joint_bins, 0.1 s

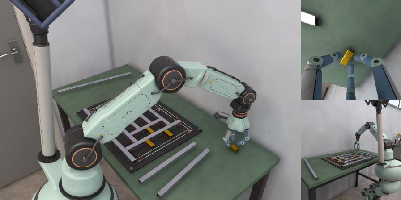R joints 19 40 71 4 59 -16, 561 -197 31, 1 0 -100, 100 -8 1, 32, tips 0 -34 146, 16 10 147, -16 10 147. Torso joints 180. Base. Camera -239 -674 844, 49 67 -56, 79 -61 -3

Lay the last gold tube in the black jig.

128 129 129 128 126 128 59 128 128 128 128 128 128 128 128 128 128 128 128 128
